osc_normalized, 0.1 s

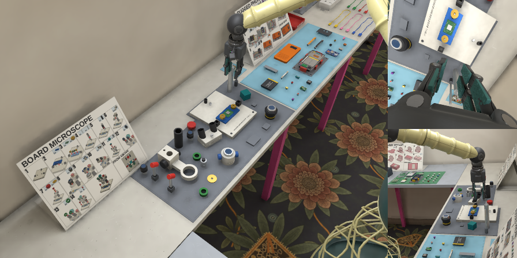R 765 -530 180, 0 1 -100, 94 -34 0, 35. Camera 677 793 1204, 13 -67 -73, -98 -20 0

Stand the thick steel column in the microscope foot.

[0.020, -0.092, 0.061, 0.010, 0.010, 0.028, 0.38]
